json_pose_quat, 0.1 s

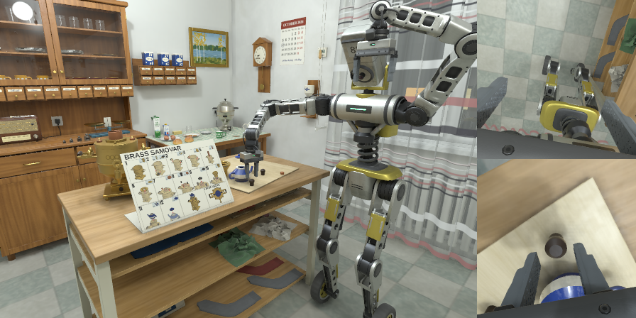R 421 -357 65, 0 0 -100, 99 -14 0, 40. L 307 148 528, 0 0 -100, 0 -100 0, 110. Base. Camera 1301 661 524, -59 -76 -27, -79 62 -1
{"right": {"position": [0.421, -0.357, 0.065], "rotation": [0.000, 0.755, 0.656, 0.000], "gripper": 0.040}, "left": {"position": [0.307, 0.148, 0.528], "rotation": [0.000, -1.000, 0.000, 0.000], "gripper": 0.110}, "base": [0.000, 0.000, 0.000]}

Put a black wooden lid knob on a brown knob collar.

{"right": {"position": [0.421, -0.358, 0.045], "rotation": [0.001, 0.755, 0.656, 0.001]}}
